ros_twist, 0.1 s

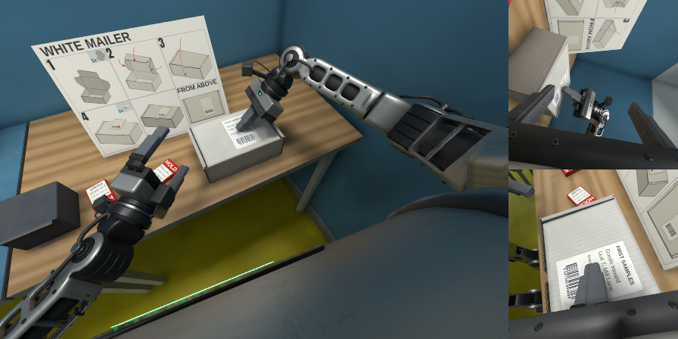R 491 -126 898, -1 68 -74, 100 2 0, 0. L 393 50 975, 81 -59 -5, 7 1 100, 110. Base. Head -20 58. Camera 104 -24 1305, 50 -18 -85, -34 -94 0

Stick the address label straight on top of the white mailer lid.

right_twist: {linear: {x: -0.044, y: -0.005, z: 0.070}, angular: {x: 0.00, y: 0.00, z: 0.00}}
right_gripper: {position: 0.000}
left_twist: {linear: {x: 0.000, y: 0.000, z: 0.000}, angular: {x: 0.00, y: 0.00, z: 0.00}}
left_gripper: {position: 0.110}
cmd_vel: {linear: {x: 0.000, y: 0.000}, angular: {z: 0.00}}
head: {pan: 0.00, tilt: 0.00}
